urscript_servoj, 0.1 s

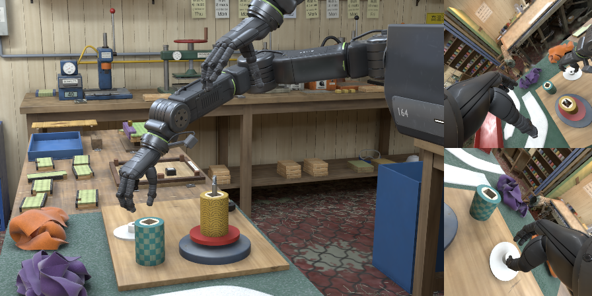R joints 81 40 -98 71 83 -38 8, 659 -212 82, -1 0 -100, 90 44 -1, 35, tips 13 16 104, 20 64 105, 5 64 105, -8 33 55, -18 33 50. L joints 132 15 -113 98 92 -68 82, 522 -15 351, 0 0 -100, -100 0 0, 81, tips 13 10 103, 18 -89 104, 3 -90 105, -11 -90 102, -24 -88 86. Torso joints 720. Base. Camera 852 909 459, -31 -92 -22, -95 32 0
servoj([1.4214, 0.7000, -1.7120, 1.2326, 1.4562, -0.6700, 0.1408]) # right
rq_move(143) # right
set_thumb([0.013, 0.016, 0.104]) # right
set_index([0.020, 0.064, 0.105]) # right
set_middle([0.005, 0.064, 0.105]) # right
set_ring([-0.008, 0.033, 0.055]) # right
set_little([-0.018, 0.033, 0.050]) # right
servoj([2.3093, 0.2566, -1.9705, 1.7115, 1.6087, -1.1874, 1.4294]) # left
rq_move(0) # left
set_thumb([0.013, 0.010, 0.103]) # left
set_index([0.018, -0.089, 0.104]) # left
set_middle([0.003, -0.090, 0.105]) # left
set_ring([-0.011, -0.090, 0.102]) # left
set_little([-0.024, -0.088, 0.086]) # left
set_torso([0.720])
set_base([0.000, 0.000, 0.0000])

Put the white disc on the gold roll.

servoj([1.3882, 0.6747, -1.6985, 1.1438, 1.4816, -0.6452, 0.0889]) # right
rq_move(127) # right
set_thumb([0.013, 0.013, 0.104]) # right
set_index([0.020, 0.067, 0.105]) # right
set_middle([0.005, 0.066, 0.105]) # right
set_ring([-0.008, 0.033, 0.056]) # right
servoj([2.3097, 0.2572, -1.9701, 1.7121, 1.6095, -1.1878, 1.4294]) # left
set_base([0.000, 0.000, 0.0001])
